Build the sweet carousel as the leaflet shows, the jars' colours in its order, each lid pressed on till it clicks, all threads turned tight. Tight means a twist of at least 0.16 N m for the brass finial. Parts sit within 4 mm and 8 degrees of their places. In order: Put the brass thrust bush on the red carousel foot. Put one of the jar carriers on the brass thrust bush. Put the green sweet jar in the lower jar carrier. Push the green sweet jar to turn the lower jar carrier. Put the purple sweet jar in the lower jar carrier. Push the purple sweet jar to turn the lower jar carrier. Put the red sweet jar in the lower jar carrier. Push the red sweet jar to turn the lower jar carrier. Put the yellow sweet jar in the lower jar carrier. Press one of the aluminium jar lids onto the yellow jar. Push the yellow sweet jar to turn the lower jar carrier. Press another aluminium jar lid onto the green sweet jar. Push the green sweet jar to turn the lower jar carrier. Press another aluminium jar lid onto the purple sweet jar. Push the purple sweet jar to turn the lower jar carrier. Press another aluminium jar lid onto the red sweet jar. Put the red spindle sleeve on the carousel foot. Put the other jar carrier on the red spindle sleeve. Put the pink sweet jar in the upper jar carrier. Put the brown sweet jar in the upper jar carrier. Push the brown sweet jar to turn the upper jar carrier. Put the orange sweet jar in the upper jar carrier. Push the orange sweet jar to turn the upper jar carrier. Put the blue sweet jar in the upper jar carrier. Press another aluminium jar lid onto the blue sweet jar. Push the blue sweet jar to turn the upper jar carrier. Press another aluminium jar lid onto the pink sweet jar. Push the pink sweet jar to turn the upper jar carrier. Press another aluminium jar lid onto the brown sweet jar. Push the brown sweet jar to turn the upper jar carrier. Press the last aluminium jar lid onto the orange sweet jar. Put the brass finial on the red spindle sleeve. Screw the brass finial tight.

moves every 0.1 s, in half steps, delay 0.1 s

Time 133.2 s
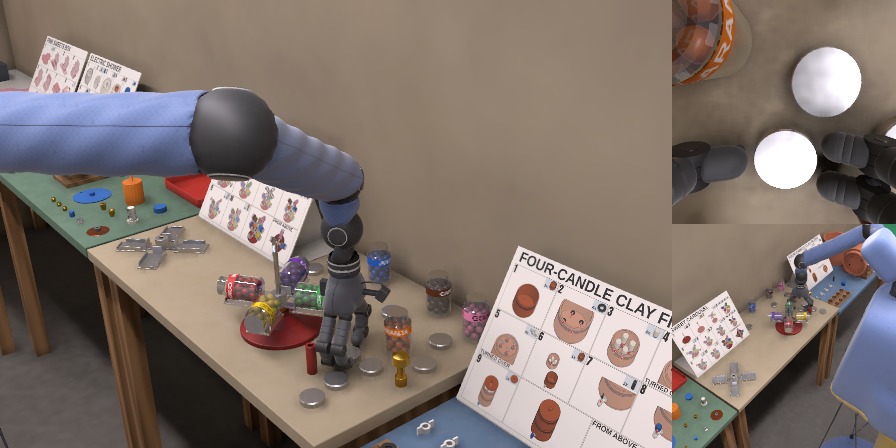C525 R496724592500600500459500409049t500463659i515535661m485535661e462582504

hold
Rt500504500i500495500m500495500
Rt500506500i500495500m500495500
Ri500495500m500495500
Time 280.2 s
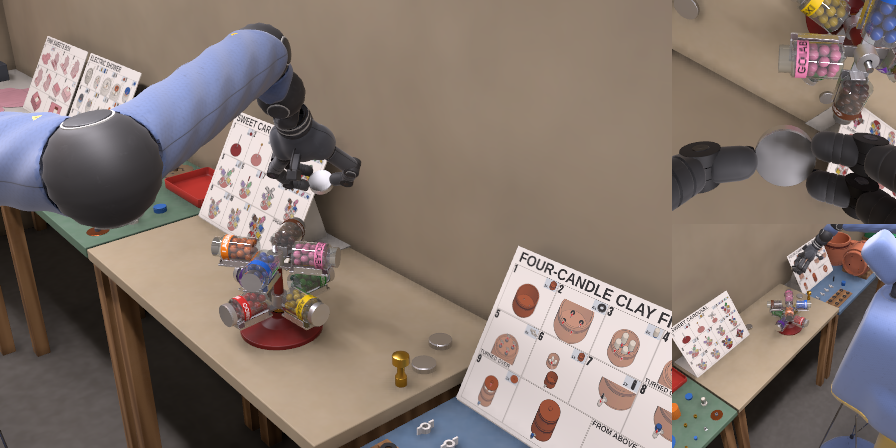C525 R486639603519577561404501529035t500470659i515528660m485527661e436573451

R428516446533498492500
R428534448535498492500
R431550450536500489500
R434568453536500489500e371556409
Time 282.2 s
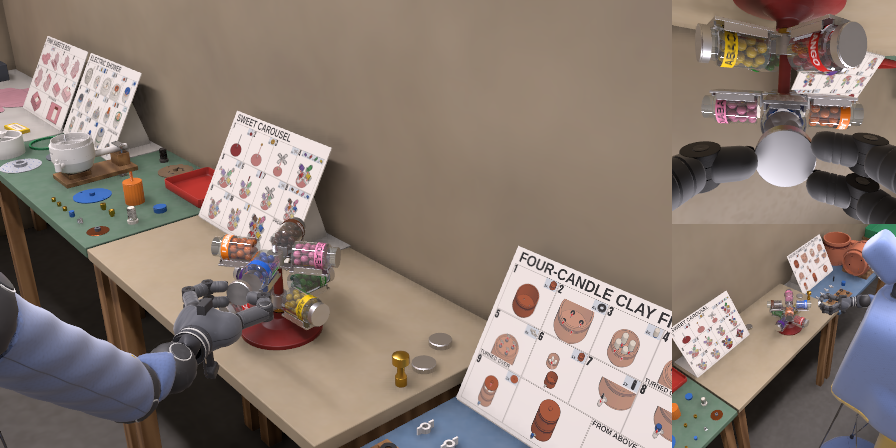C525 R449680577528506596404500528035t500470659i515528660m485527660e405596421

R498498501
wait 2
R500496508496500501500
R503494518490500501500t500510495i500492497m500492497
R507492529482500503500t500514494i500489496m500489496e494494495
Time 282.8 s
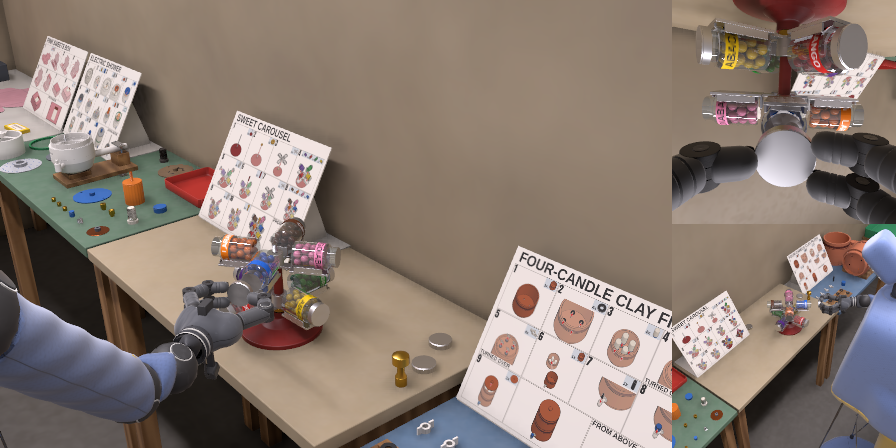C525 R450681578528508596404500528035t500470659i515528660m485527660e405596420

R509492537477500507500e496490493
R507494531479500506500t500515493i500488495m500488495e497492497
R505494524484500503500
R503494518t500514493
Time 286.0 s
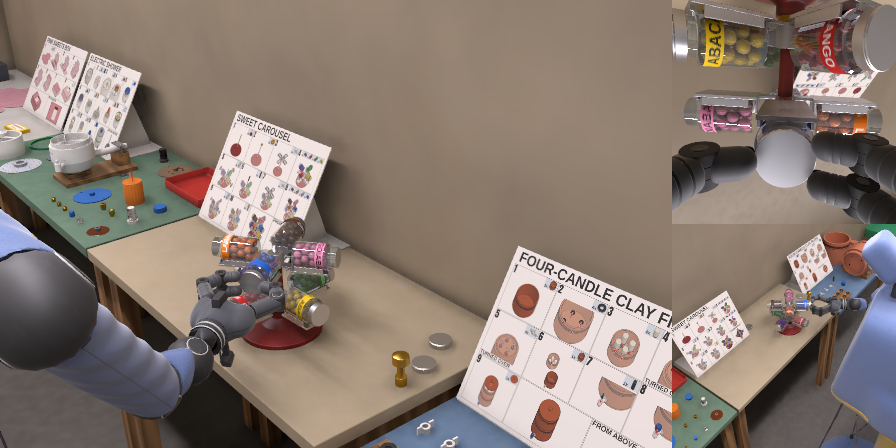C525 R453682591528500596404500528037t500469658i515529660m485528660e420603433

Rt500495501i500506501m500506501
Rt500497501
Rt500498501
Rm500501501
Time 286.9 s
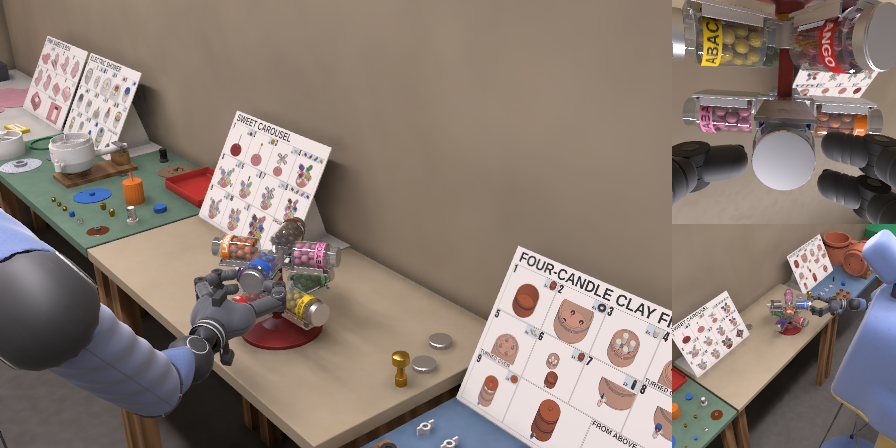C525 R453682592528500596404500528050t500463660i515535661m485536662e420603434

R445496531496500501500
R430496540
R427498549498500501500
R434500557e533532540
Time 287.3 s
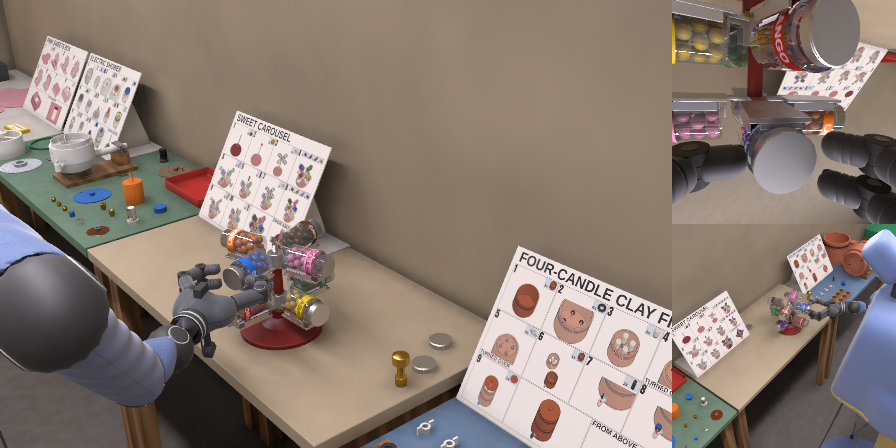C525 R443682598528502596404500528050t500463660i515535661m485536662e422605436

R443498569e543536554
R451498575e545540560
R467498577e544540562
R477498571e539536561
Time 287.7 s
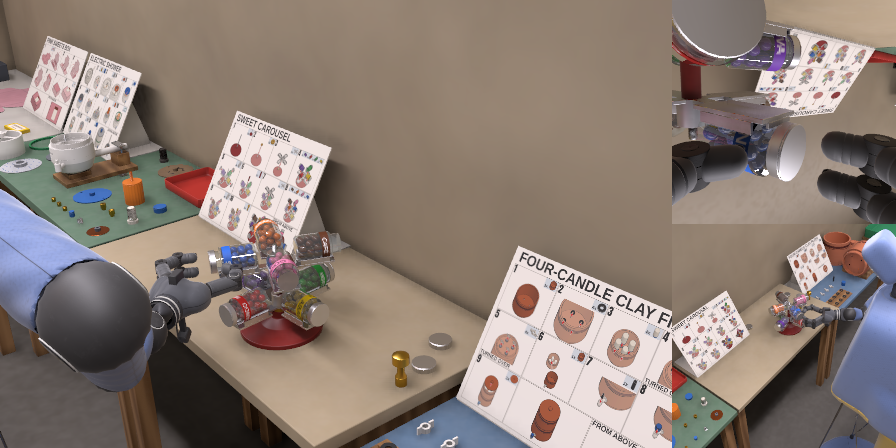C525 R431682612529503596404500529050t500463660i515535661m485536662e431613447

R487496556
R494496535
R496498516
hold
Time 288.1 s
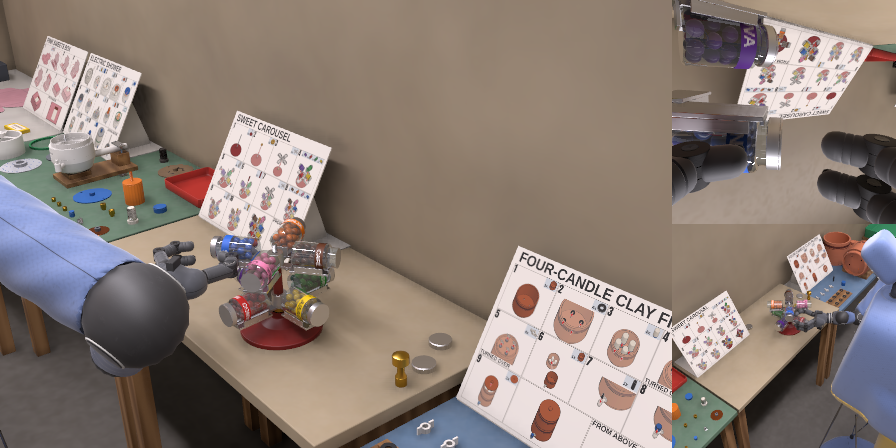C525 R428682624528503596404500528050t500463660i515535661m485536662e437619458

hold
hold
hold
R493490483t500501499i500500499m500499499
R488484460
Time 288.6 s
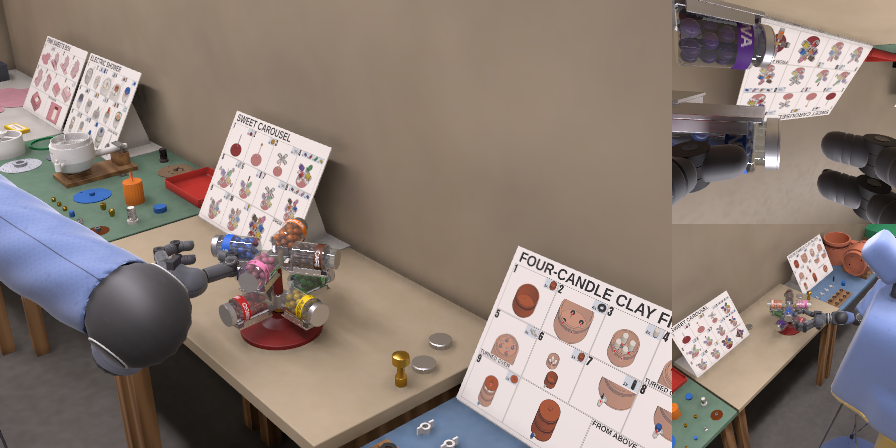C525 R428682624528503596404500528050t500463660i515535661m485536662e437619457

R483478430
R483474409
R488476397
R498482396
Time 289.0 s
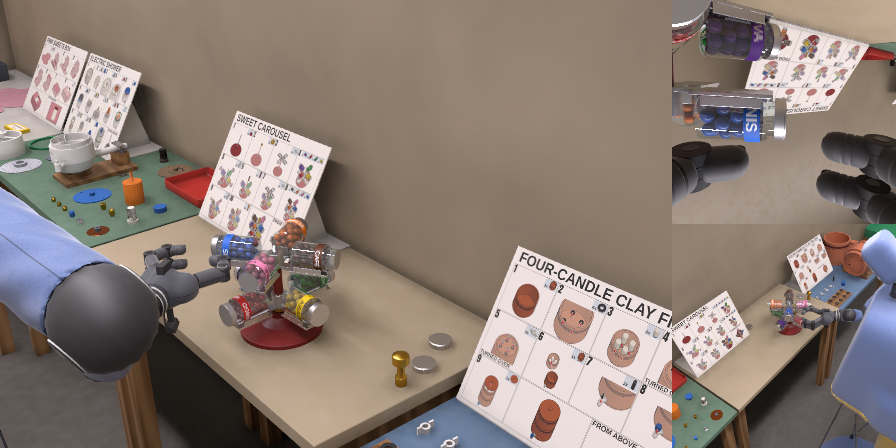C525 R426678611529503596404500529049t500464659i515535661m485535661e429613445

R514490400498498501500
R530498404494498502500
R543504414485498505500
R552506430475500507500
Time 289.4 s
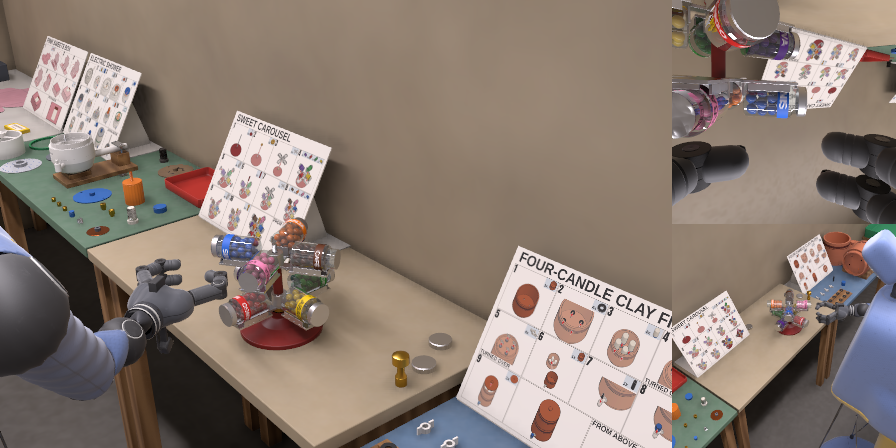C525 R429677589528505596404500528049t500464659i515535661m485535661e412599426

R560508449467500510500
R564512464464500511500
R570512475460500512500
R571512485459500510500
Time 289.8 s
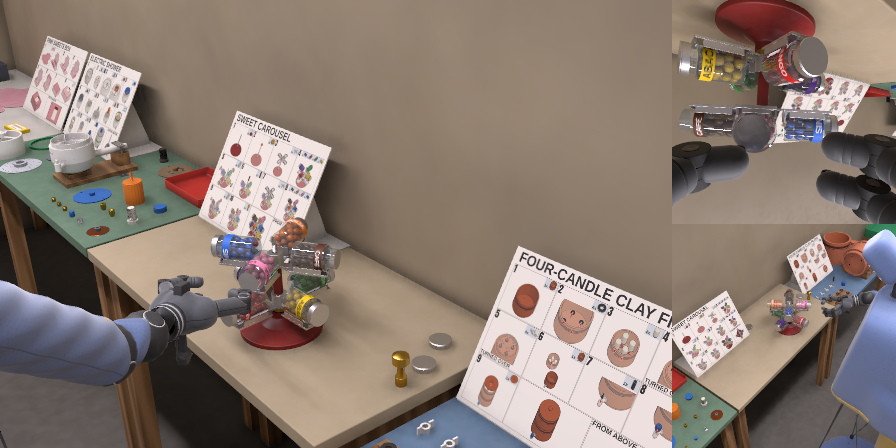C525 R441680577527526593404500528049t500464659i515535661m485535661e397588415

R573512493459500510500
R575514499460500512500
R572512504460500512500
R574512509460500512500
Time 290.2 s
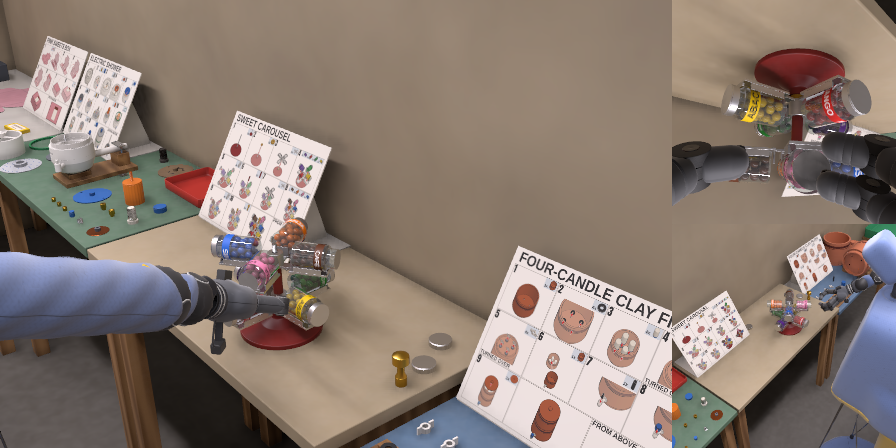C525 R457684575524553581404500528049t500464659i515535661m485535661e398587416

R573512514460500512500
R574512518460502512500
R573512520459502510500
R571512523459500510500
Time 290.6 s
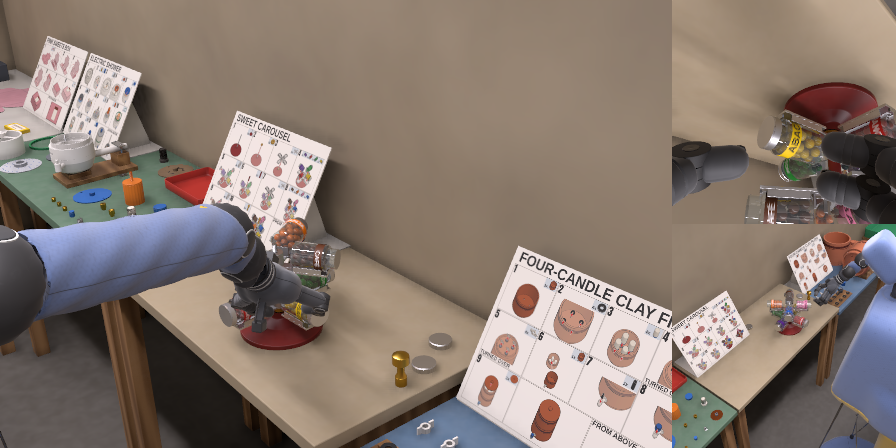C525 R474688576519574564404500528049t500464659i515535661m485535661e413591427

R573512526460500512500e607514608
R571514529458500513500
R571512529457500511500
R569514529457500511500e599494642
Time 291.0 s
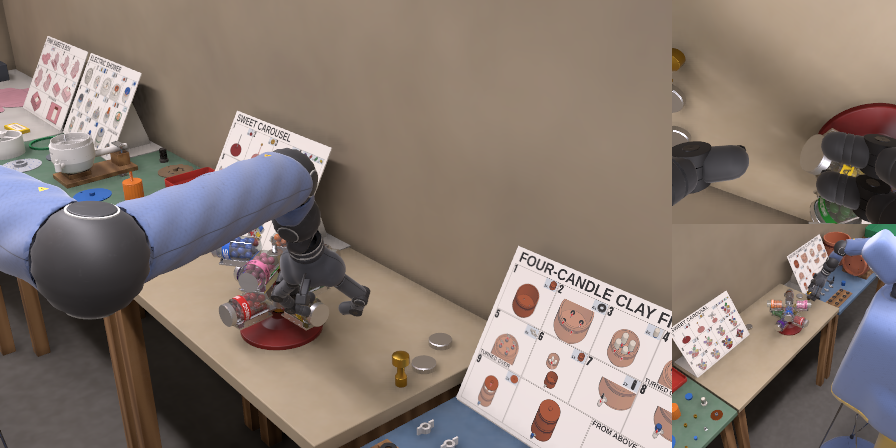C525 R490692580512590542404499528049t500464659i515535661m485535661e434595448

R568514532459500510500e594490654
R568514532461500509500e585486658
R570518533465500508500e572472658
R577518535471500507500
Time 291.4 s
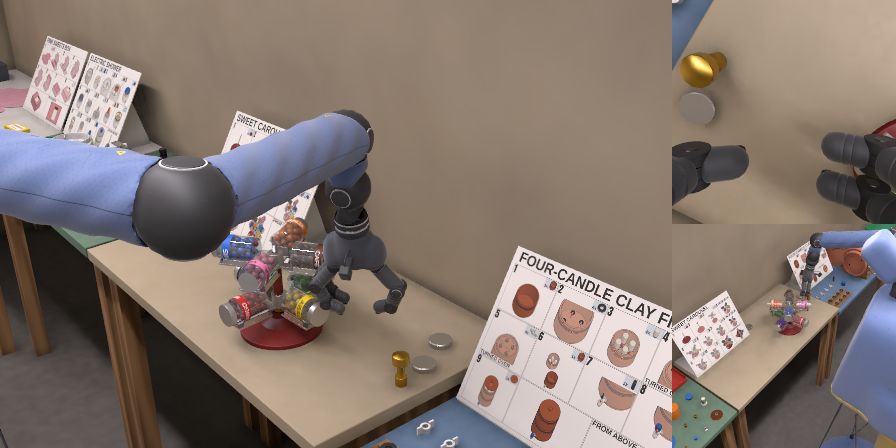C525 R505695585504599516404499529049t500464659i515535661m485535661e452593477

R587520539480500504500
R595526539487500500500
R599524539
R596526540e524454629
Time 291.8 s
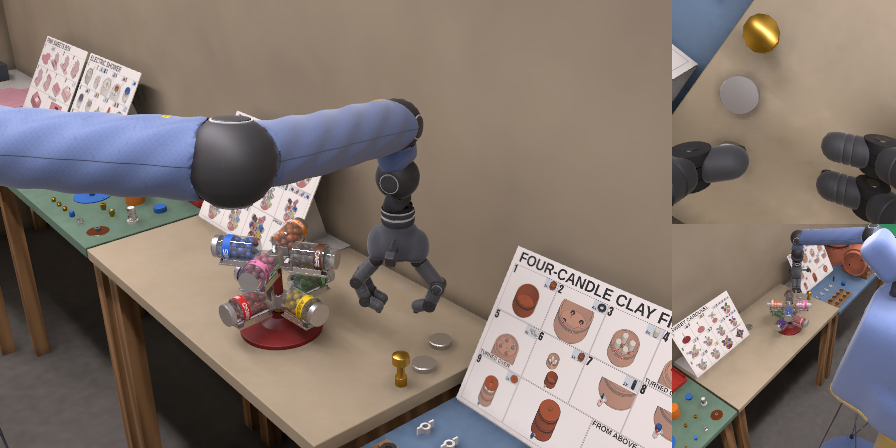C525 R523700592499600501404499529049t500464659i515535661m485535661e462591505

R575526534e515450614
R560514526
R531508514
R509504503
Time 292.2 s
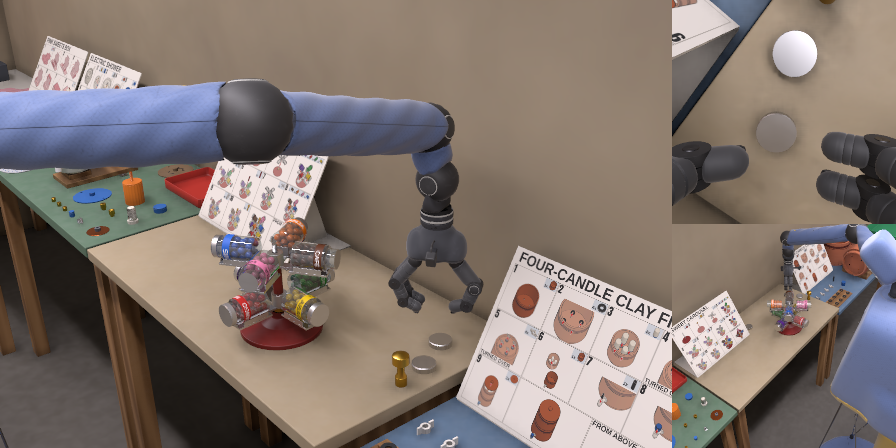C525 R540705599499600500404499529049t500464659i515535661m485535661e465585526

hold
hold
hold
hold
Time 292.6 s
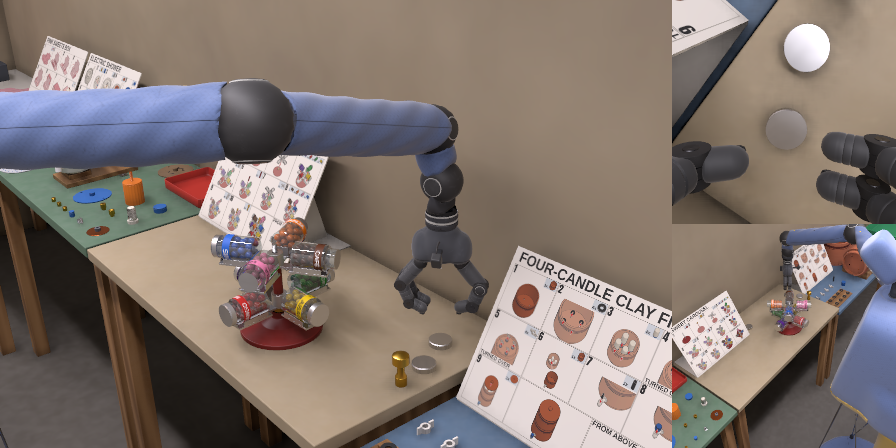C525 R541706599500600500404500529049t500464659i515535661m485535661e465585528

R496496501
hold
hold
R496516499
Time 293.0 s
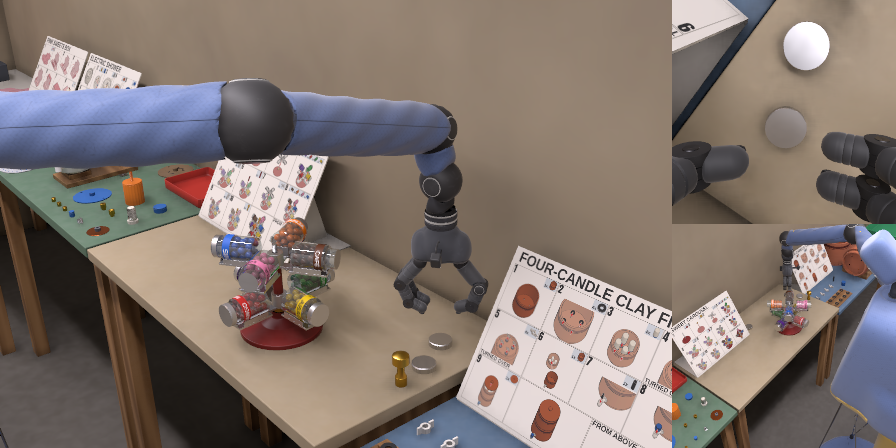C525 R541706600500600500404500529049t500464659i515535661m485535661e465585527

R496538499
R496564499
R498572501500502500500
R498558499
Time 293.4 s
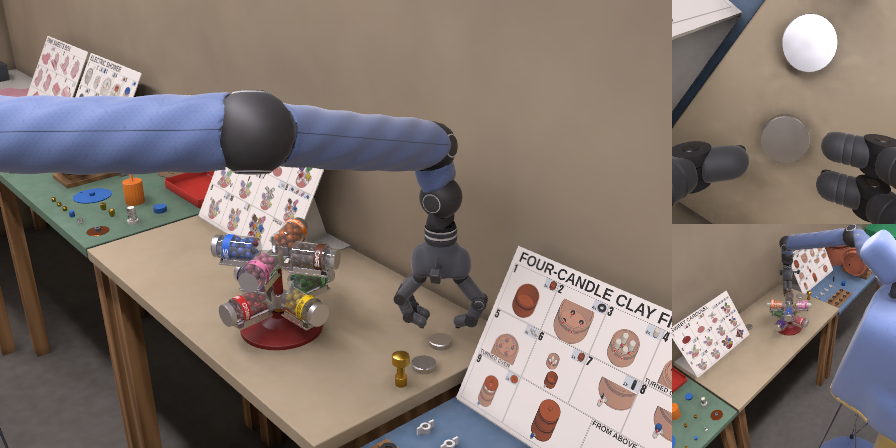C525 R541718600500600500404500529049t500464659i515535661m485535661e465592530

R496530499
R498508499
R496500499
hold
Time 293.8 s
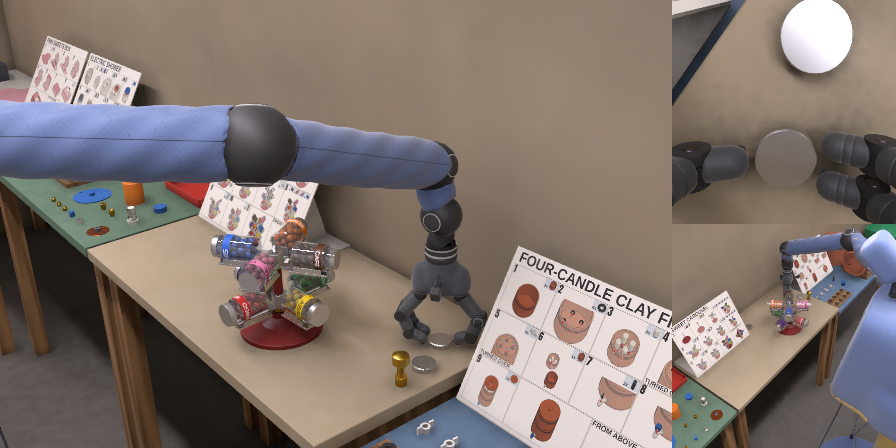C525 R541723600500600500404500530049t500464659i515535661m485535661e465595531

Rt500504499i500496499m500496499
Ri500495499m500495499
Ri500495500
Rt500506500i500495500m500495500
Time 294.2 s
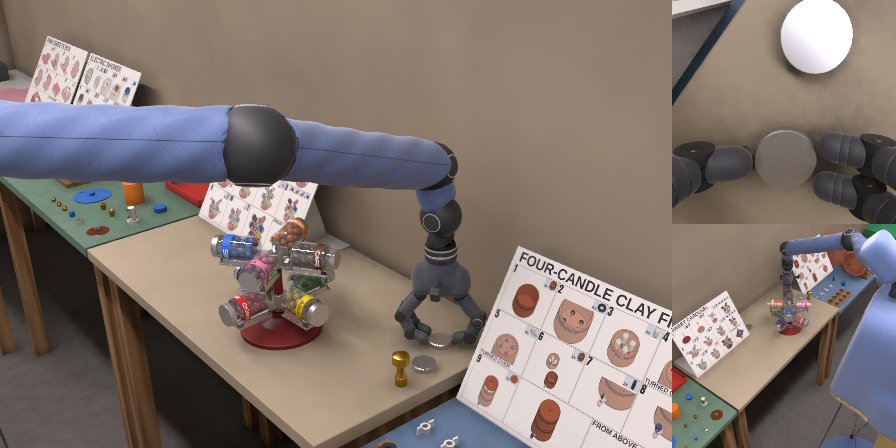C525 R541723600500600500404500530042t500467658i515532660m485531660e465595531

Ri500495500m500495500
Ri500495500m500495500
Rt500498500i500500501m500499500
Rt500501499i500498499m500498499
Rt500504498i500497498m500497498
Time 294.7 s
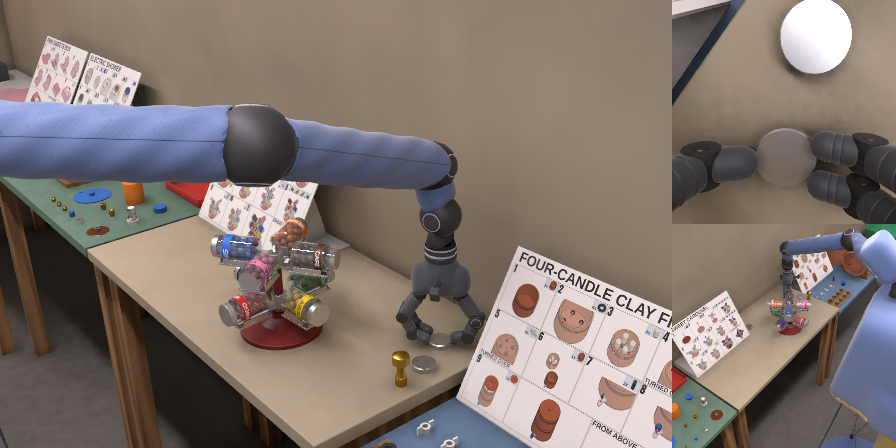C525 R541723600500600500404500530035t500470659i515527661m485528660e465595531

Rt500507498i500495498m500494498
hold
Ri500494498
hold
hold
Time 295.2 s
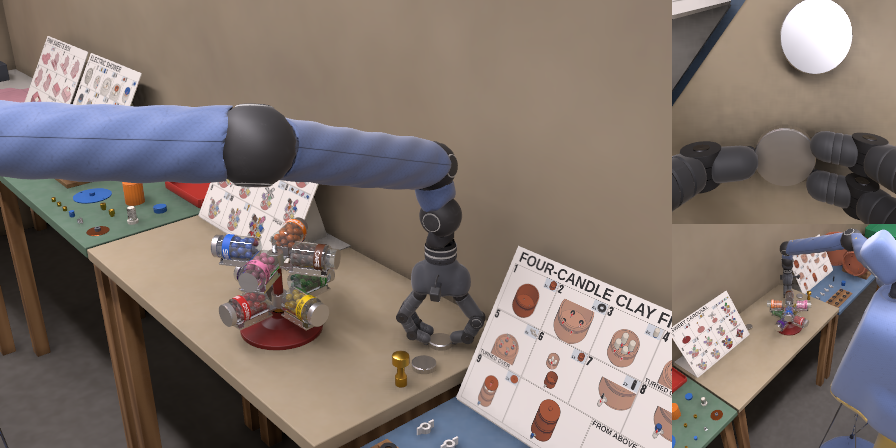C525 R541723600500600500404500530035t500470659i515527660m485527660e465595531

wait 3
R496492499
R493484498502500499500
R481470493508500498500
R466460485515500495500e493478414
R449458477523500493500e484478375
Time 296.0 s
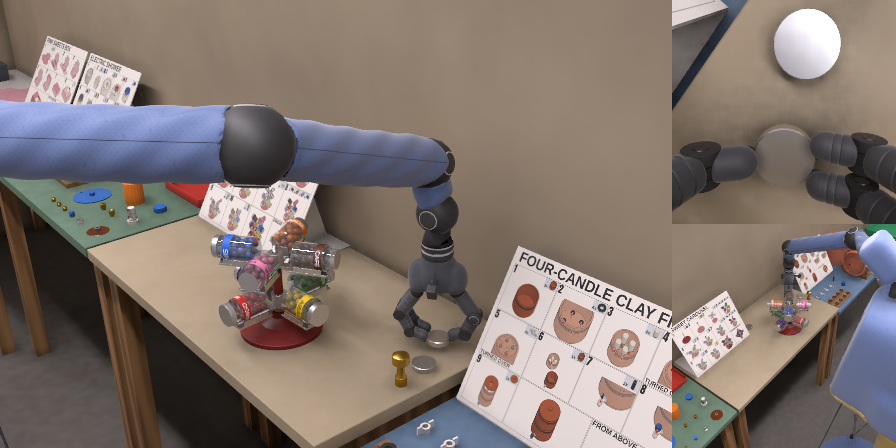C525 R539719598501600504405500530035t500470659i515527660m485527660e465593525

R438464475529500491500e474488356
R432468474531500493500
R430470475533498492500
R427470474533498492500
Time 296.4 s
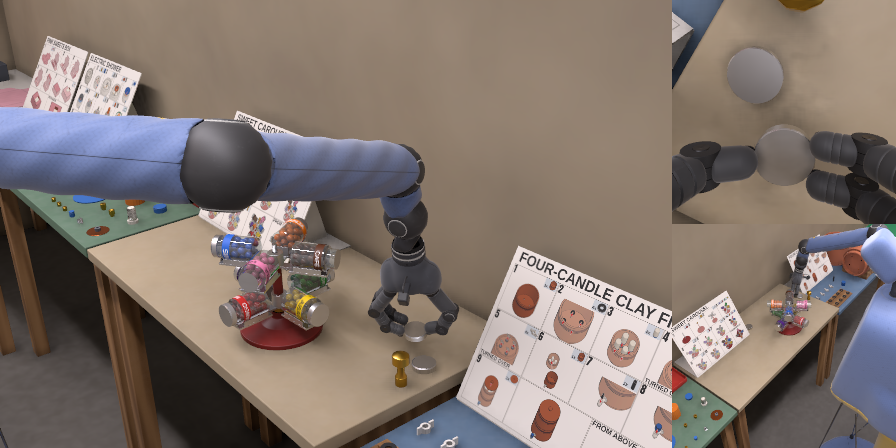C525 R527712594508597523405501530035t500470659i515527660m485527660e460589496

R422470469535500492500
R418468470537500491500
R416468471538500489500
R416468471538498489500
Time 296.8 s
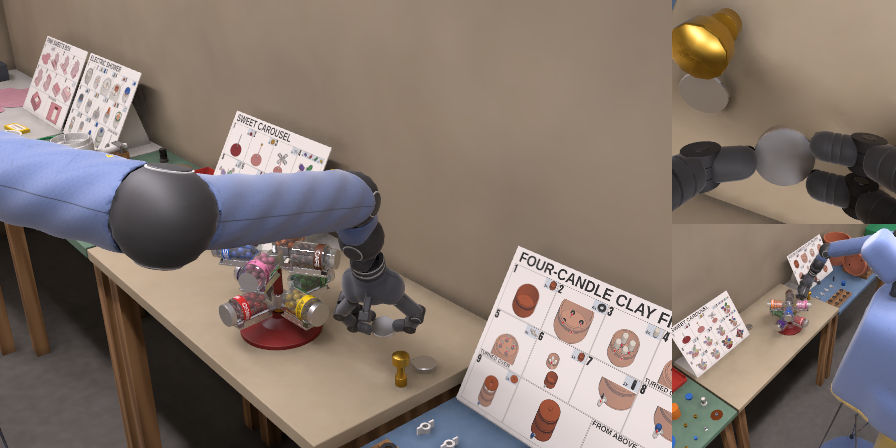C525 R511706588514588545405501530035t500470659i515527660m485527660e446592465

R414468471541498490500
R414468471541498490500
R415468473540498488500
R415468475540500488500
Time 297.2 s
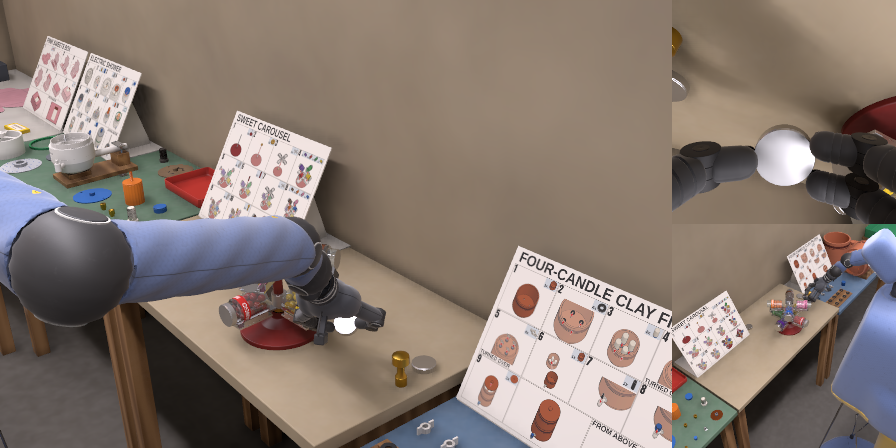C525 R494700582521572566404500530035t500470659i515527660m485527660e428594440

R414468478541500490500
R414466478540498488500
R415466481538498489500e438492454
R416464483538498489500e447496463
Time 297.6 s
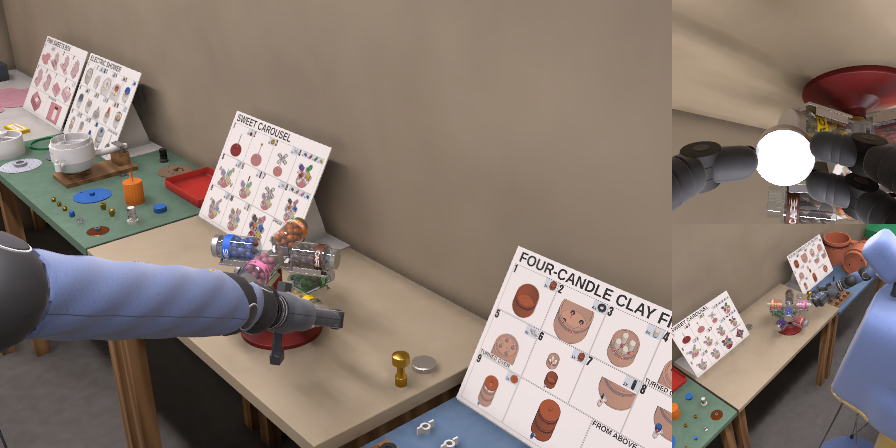C525 R474692577526548584405500530035t500470659i515527660m485527660e408592423

R416464490540500488500e460500477
R416464492540500488500
R418464499540498486500t500507496i500495498m500495498
R422468504536498487500
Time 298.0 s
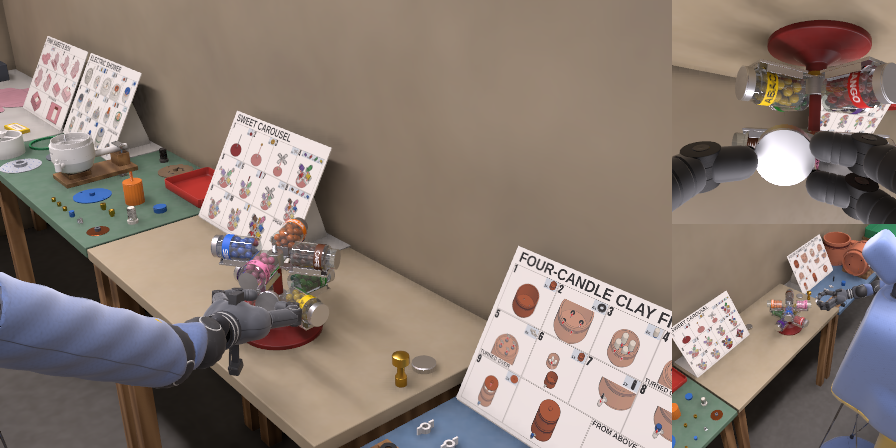C525 R459685575529525592404500530035t500470659i515527660m485527660e402591419

R442476507529500491500
R459486510521500494500
R479494506
hold
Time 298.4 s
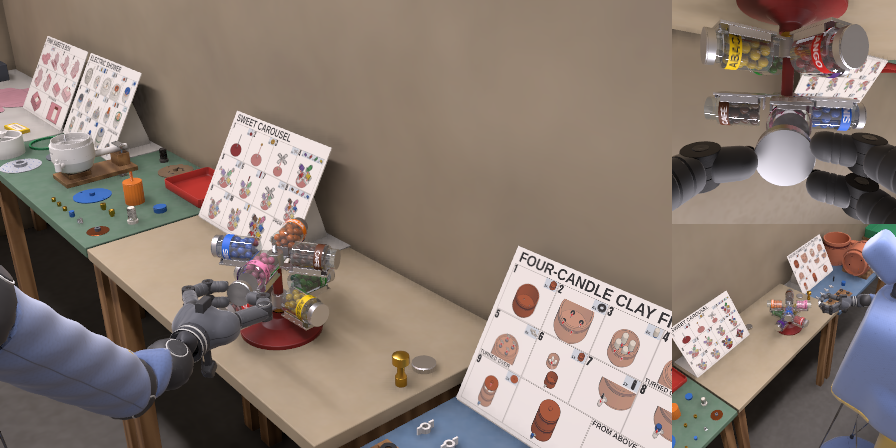C525 R449680577529507595404500529035t500470659i515527660m485527660e405594421

hold
R497498503
R499496511496500501500t500511495i500492497m500492497
R502496520490502503500t500514493i500490496m500489496
